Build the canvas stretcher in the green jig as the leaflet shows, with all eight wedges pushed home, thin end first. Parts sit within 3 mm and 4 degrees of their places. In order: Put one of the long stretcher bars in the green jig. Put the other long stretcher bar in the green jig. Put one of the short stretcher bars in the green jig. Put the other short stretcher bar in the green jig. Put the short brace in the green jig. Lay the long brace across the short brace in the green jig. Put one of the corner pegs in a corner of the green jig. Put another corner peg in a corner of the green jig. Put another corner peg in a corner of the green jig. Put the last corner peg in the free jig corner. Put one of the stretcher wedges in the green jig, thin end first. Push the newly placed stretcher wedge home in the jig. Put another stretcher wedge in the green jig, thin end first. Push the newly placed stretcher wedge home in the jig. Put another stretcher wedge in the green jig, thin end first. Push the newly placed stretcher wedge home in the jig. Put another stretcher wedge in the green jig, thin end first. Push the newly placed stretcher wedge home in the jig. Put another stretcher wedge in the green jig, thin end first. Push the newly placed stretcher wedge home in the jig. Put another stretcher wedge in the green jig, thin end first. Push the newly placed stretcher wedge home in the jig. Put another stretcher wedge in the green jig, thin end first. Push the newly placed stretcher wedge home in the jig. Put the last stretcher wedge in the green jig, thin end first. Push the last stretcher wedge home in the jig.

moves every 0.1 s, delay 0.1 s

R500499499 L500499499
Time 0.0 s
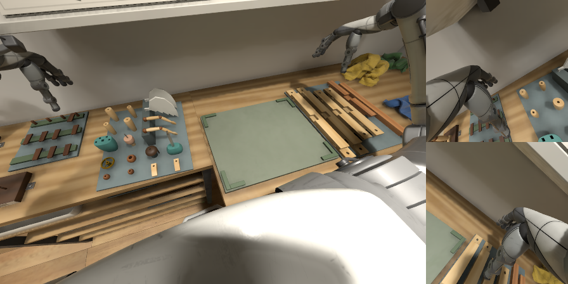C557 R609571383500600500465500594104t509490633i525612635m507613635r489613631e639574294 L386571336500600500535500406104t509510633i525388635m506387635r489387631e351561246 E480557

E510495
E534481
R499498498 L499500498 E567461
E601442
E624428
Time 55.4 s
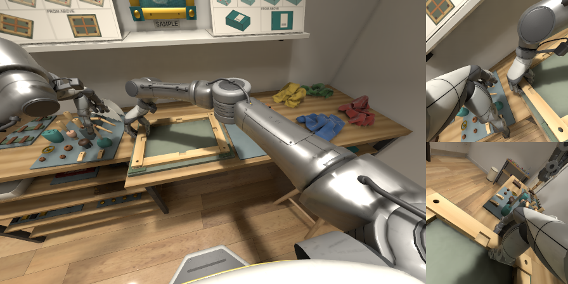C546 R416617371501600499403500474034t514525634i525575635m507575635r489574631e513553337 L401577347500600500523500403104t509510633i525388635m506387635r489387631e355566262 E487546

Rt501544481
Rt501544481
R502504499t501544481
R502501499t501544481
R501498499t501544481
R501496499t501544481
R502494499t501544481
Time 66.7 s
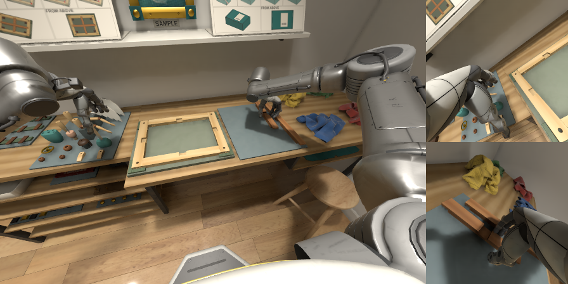C546 R574616411498600499597503526049t513518634i524583636m506583635r488584632e598535335 L401577347500600500523500403104t509510633i525388635m506387635r489387631e355566261 E487546

Rm500500501e496496501
Ri501500500m500501501
hold
Rt500501500i500498500m500498500r500498500
R502500500500501500500t501505500i500494500m500494500r500495500
R504500500500503499500r500495500
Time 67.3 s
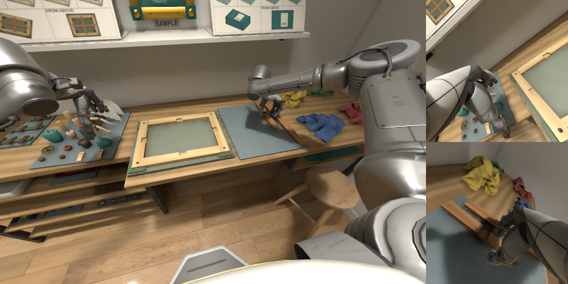C546 R574615411497600499597503525048t513518634i525583636m506582636r488584632e598533334 L401577347500600500523500403104t509510633i525388635m506387635r489387631e355566261 E487546

R505500500501504498500t501504500i500496500r500495500
R505500500501504498500t500503500i500497500
R505500501500504499500t501512498i499492499m500496499
R504501501500504499500t500501500i500501500m501500500
R502506500i500503500m500501500
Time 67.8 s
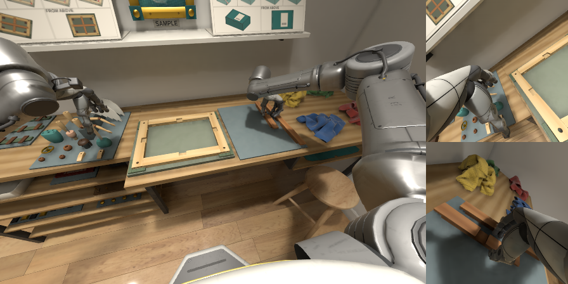C546 R576615412500600499598501519032t515527634i525574635m506576635r488577632e597534335 L401577347500600500523500403104t509510633i525388635m506387635r489387631e355566261 E487546

R501512499
R501511499
R500507499
R500502499
R500501498
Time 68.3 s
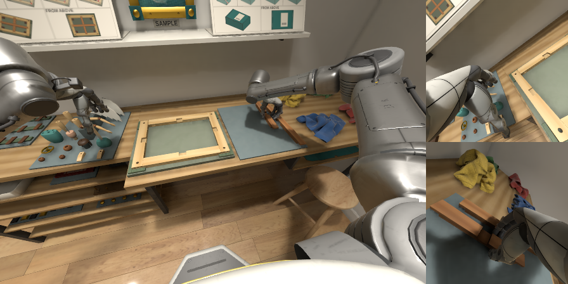C546 R577620412500600500598500517036t514525634i525577635m506577635r488577632e596537336 L401577347500600500523500403104t509510633i525388635m506387635r489387631e355566261 E487546

hold
hold
Rt500501500i500498500m500498500r500498500
Rt501504500i500495500m500495500r500494500
Ri500495500
Rt501504500i500495500m500495500r500494500
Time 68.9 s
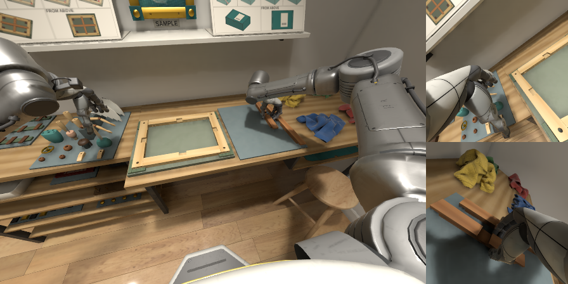C546 R577620412501600500598499517030t515527634i525574636m506574635r489573632e595537336 L401577347500600500523500403104t509510633i525388635m506387635r489387631e355566261 E487546

Rt500499500i500494500m500495500r500494500
Ri500500499m500498500r500499500
Rt502517495i499492497m500497498r500497499
Rt504535488i498484494m500494497r500495498
Rt506545480i497476491m500489495r500493498
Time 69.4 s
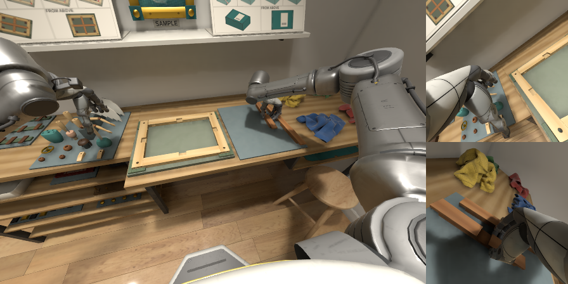C546 R577620412500600500598500517026t515528634i525570635m506570635r488569632e596537336 L401577347500600500523500403104t509510633i525388635m506387635r489387631e355566261 E487546

R500495499t505543481m500488495
R500490499t505542480i498475490m500487495r500492497
R500483499t505542480i499474490
R498478499500498500500t505542480
R488476496500491499500t505542480r501493498
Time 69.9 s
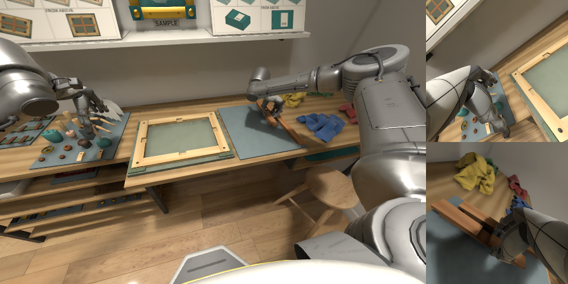C546 R577615412500600500598500518024t515530634i526570635m507570635r488570632e596536335 L401577347500600500523500403104t509510633i525388635m506387635r489387631e355566261 E487546

R476478492500482499500t505543480i495476491
R465486489501474499500t505543480e503487496
R459494488501469499500t505543480r500492497e502491497
R456498487500467499500t505543480i498475490e501495498
R455500487500467499500t505543480e501498499
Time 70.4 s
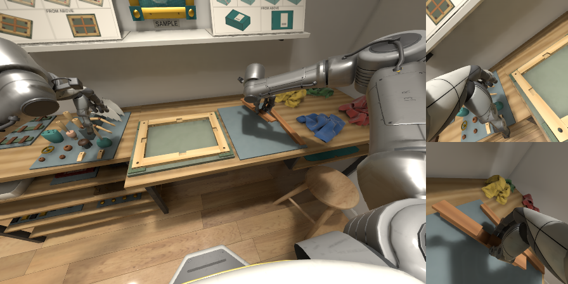C546 R561608408503600501583497556024t515530634i524570635m507570635r489569631e599529333 L401577347500600500523500403104t509510633i525388635m506387635r489387631e355566261 E487546

R455499487501467499500t505543480r500493498e501498499
R455499486501466500500t505543480r500493498e500500500
R455500486501466500500t505543480e501502500
R455500487501466500500t505543480e500503501
R456500487501466500500t505543480e500503501
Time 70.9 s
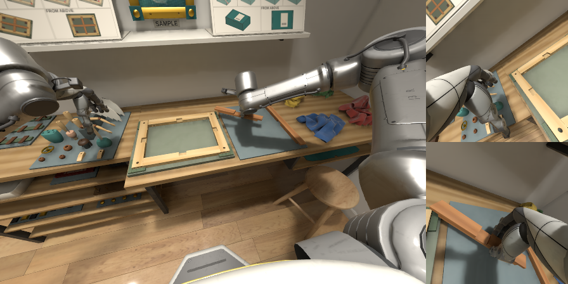C546 R538609402504600504537495593024t515530634i526570635m507570635r489570631e599528332 L401577347500600500523500403104t509510633i525388635m506387635r489387631e355566261 E487546

R456500487501466501500t505543480e497503502
R456500486501466501500t505543480e495503503
R456499487501466501500t505543480
R456499487501466501500t505543480
R456499487501466502500t506543480
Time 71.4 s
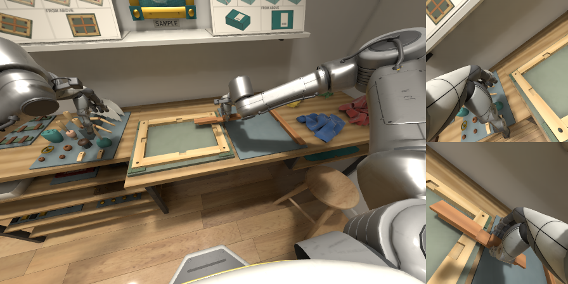C546 R514609395501600507476493597024t515530634i526570635m507570635r489570631e598528333 L401577347500600500523500403104t509510633i525388635m506387635r489387631e355566261 E487546

R455499487501466502500t506543480e486501507
R456499488501466502500t506543480e481497508
R456499488501466502500t506543480e476494509
R456499488501466502500t506543480e470489509
R455499488501466502500t506543480e457479509
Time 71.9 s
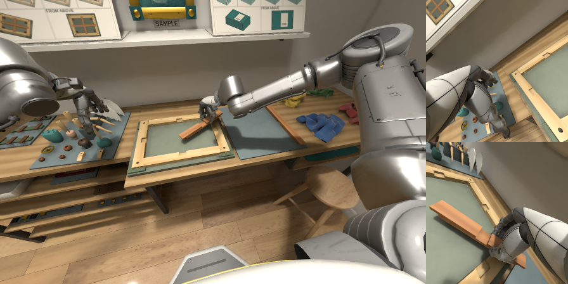C546 R491609389495600508425491565024t515530634i526570635m507570635r489570631e590527336 L401577347500600500523500403104t509510633i525388635m506387635r489387631e355566261 E487546

R455500487501467502500t506543480e437461505
R457499488501469503500t506543480
R461496492501471503500t506543480e403452490
R465494494502473502500t506543480e421479492
R468497491501474501500t506543480e446505499
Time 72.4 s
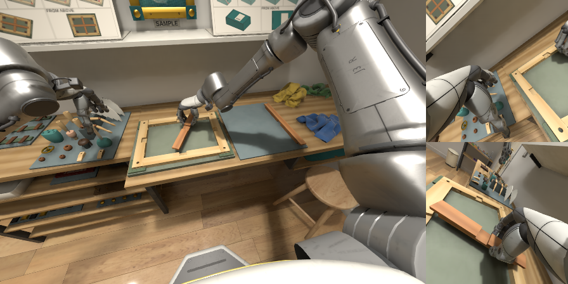C546 R469609383488599505402487513024t515530634i526570635m507570635r489570631e556508337 L401577347500600500523500403104t509510633i525388635m506387635r489387631e355566261 E487546

R478500492499477501500t506543480e469517504
R488500495499480501500t506543480e482521507
R496504497499486501500t506543480e493522508
R499508497500493501500t506543480e498520508
R501508499500497501500t506543480e500514505
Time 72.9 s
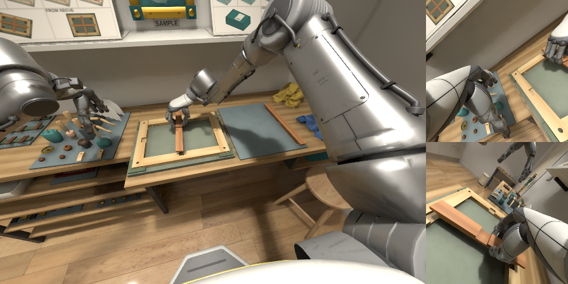C546 R459610380486599500403487479024t515530634i526570635m507570635r489570631e541512337 L401577347500600500523500403104t509510633i525388635m506387635r489387631e355566261 E487546

Rt506543480e499509503
Rt506543480
Rt506543480
Rt506543480
Rt506543480
R502499499t506543480
R503499499t506543480
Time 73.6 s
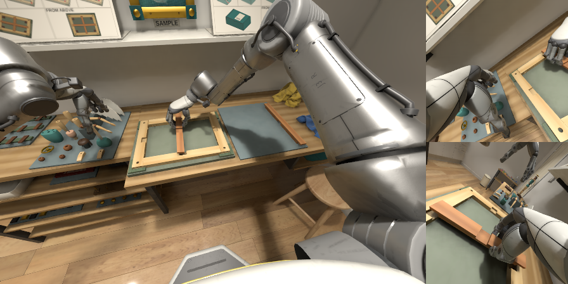C546 R459611380485599500404486477024t515530634i526570635m507570635r489570631e541515339 L401577347500600500523500403104t509510633i525388635m506387635r489387631e355566261 E487546

Rt506543480
Rt506543480
Rt507543480
Rt507543480
R501499499499500500500t507543480
R500501499498499499500t507543480
R500503499498498499500t507543480e495512504
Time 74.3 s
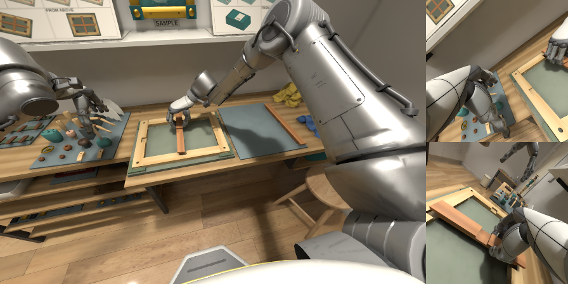C546 R460611380486599499404486477024t515530634i526570635m507570635r489570631e541515339 L401577347500600500523500403104t509510633i525388635m506387635r489387631e355566261 E487546

R500503500498498500500t507543480e500514505
R501503500t507543480e504514505
R502503499t507543480
R502503499t507543480
R501501498t507543480e503508503
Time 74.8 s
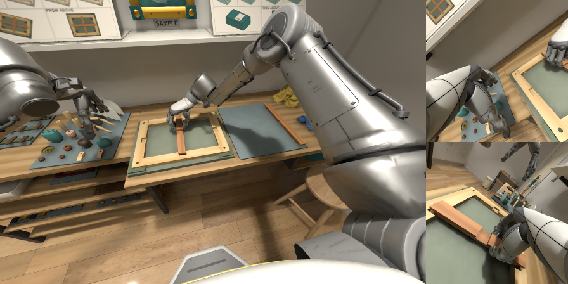C546 R460614380486599497404486476024t515530634i526570635m507570635r489570631e542519340 L401577347500600500523500403104t509510633i525388635m506387635r489387631e355566261 E487546

R501500497t507543480e505508503
R502499497t507543480e504506502
R502499497t507543480e502506502
R501501498499500500500t507543480e502510503
R501502498498500500500t507543480e500511503
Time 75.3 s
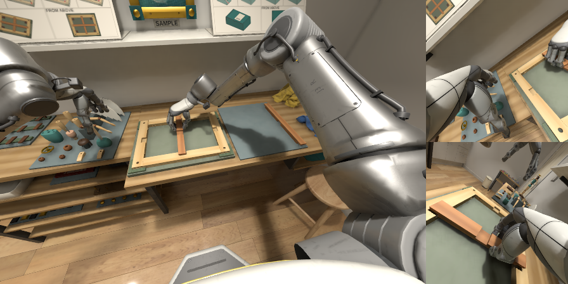C546 R460615380486599497404486476024t515530634i526570635m507570635r489570631e545521341 L401577347500600500523500403104t509510633i525388635m506387635r489387631e355566261 E487546

R501503499498500500500t507543480e498512503
R502503499498500500500t507543479e498511503
R502502500t507543479e500511503
R502500500t507543480e501510503
R503499500t507543480e502508502
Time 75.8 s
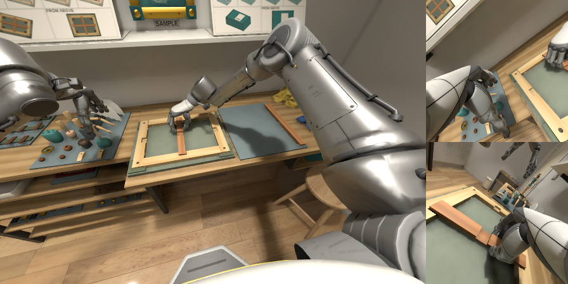C546 R460616380487599494404486476024t515530634i526570635m507570635r489570632e546525342 L401577347500600500523500403104t509510633i525388635m506387635r489387631e355566261 E487546

R503499500t507543480e502508502
R503499500t507543480e502508502
Rt507543480e501507502
R501501499500500499500t507543480e498508502
R500502499501500497500t507543480e495506501
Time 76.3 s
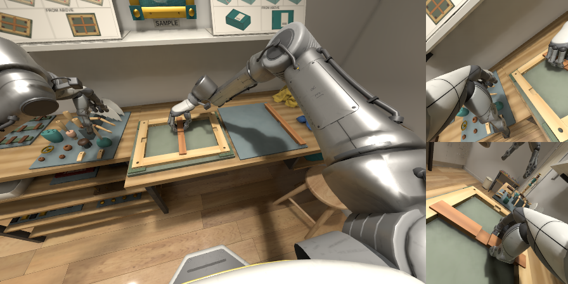C546 R460616380487599494404486476024t515530634i526570635m507570635r489570632e548527343 L401577347500600500523500403104t509510633i525388635m506387635r489387631e355566261 E487546

R500503499501500494500t507543480e489504500
R499502499502500493500t508543480
R499502498502500492500t508543480
R499500498502500493500t508543479e485499498
Rt508543480
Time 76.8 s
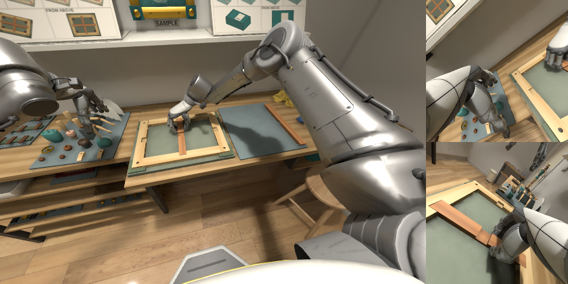C546 R460618380498600497403497476024t515530634i526570635m507570635r489570632e543526342 L401577347500600500523500403104t509510633i525388635m506387635r489387631e355566261 E487546

R501499499500500499500t508543479
R502499500
hold
R501499499t505530489i497483494m499492497r500495498
Rt501507498i499496499m500498499r500499500
Rt500499500i501500500m500501500r500501500
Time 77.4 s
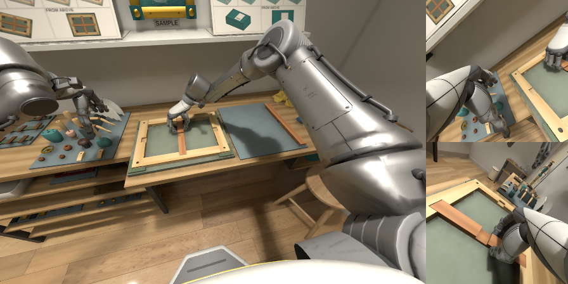C546 R460618380500600497403500476024t515530634i525570635m507570635r489570631e542526342 L401577347500600500523500403104t509510633i525388635m506387635r489387631e355566261 E487546

Ri501501500
Rm500501500r500501500
Rt500501500i500501500m500501500r500501500
Rt500498500i500504500m500504500r500504500
Rt499494500i499508500m500507500r500507500
Ri499506500
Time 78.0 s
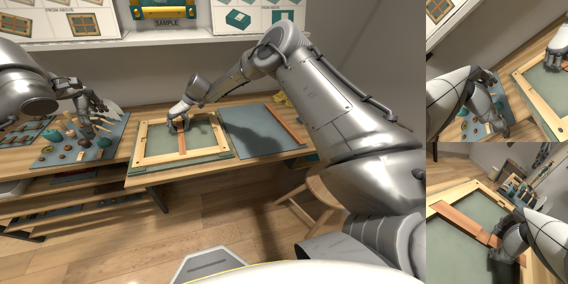C546 R460618380500600497403500476032t515526634i526574636m507574635r489574632e542526342 L401577347500600500523500403104t509510633i525388635m506387635r489387631e355566261 E487546

Rt500498500i499502500m500502500
R501497499m499500500
R501492499
R502486499e502498500
R504480499500498500500e505497500
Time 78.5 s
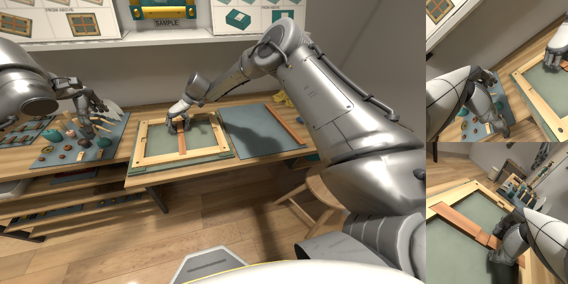C546 R460616380500600497403500476039t514523634i525578636m506578635r489579632e542525342 L401577347500600500523500403104t509510633i525388635m506387635r489387631e355566261 E487546

R510478500500494500500e510502502
R525483501500485500500e516510504
R540490503500476500500e519519506
R550496505500469500500
R555498505500466500500e511524506
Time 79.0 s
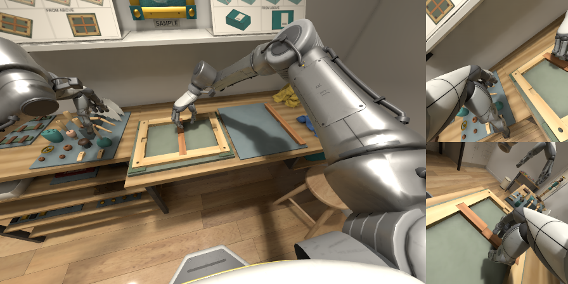C546 R471608381501600498412500452039t514523634i525578636m506578635r489579632e550526343 L401577347500600500523500403104t509510633i525388635m506387635r489387631e355566261 E487546

R557500504500465500500e508523505
R558500504499464499500
R557500504499464499500
R556499504500464499500
R557500503500464499500
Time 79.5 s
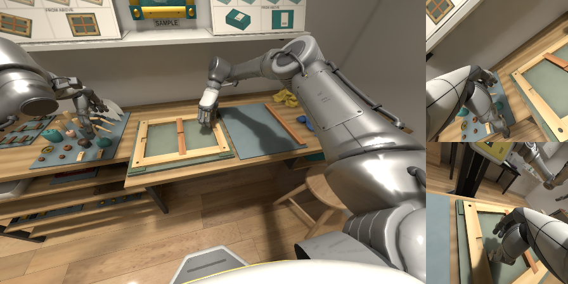C546 R500608384501600499458500409039t514523634i525578636m506578635r489579632e556534344 L401577347500600500523500403104t509510633i525388635m506387635r489387631e355566261 E487546

R557500503500465499500
R556500503499465499500
R556500504499464499500e505494498
R557500504500464499500e508487497
R556499503500464499500
